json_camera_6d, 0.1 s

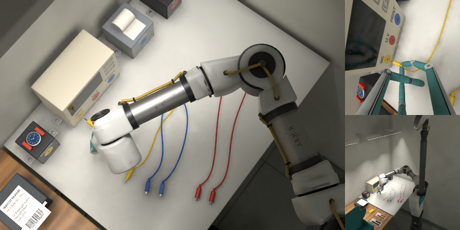R -206 36 1422, -31 -17 93, 50 81 31, 32, tips 0 54 154, 6 -1 196, -8 2 197. Base. Camera 2263, 0 -28 -96
{"arm": {"position": [-0.206, 0.036, 1.422], "rotation": [0.808, -0.566, 0.166, 0.501, 0.807, 0.314], "gripper": 0.032, "thumb": [0.000, 0.054, 0.154], "index": [0.006, -0.001, 0.196], "middle": [-0.008, 0.002, 0.197]}, "base": [0.000, 0.000, 0.000]}

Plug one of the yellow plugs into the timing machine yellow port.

{"arm": {"position": [-0.208, 0.034, 1.423], "rotation": [0.810, -0.563, 0.163, 0.498, 0.808, 0.316], "gripper": 0.033, "thumb": [0.000, 0.053, 0.155], "index": [-0.009, 0.000, 0.192], "middle": [0.006, -0.002, 0.192]}, "base": [0.000, 0.000, 0.000]}
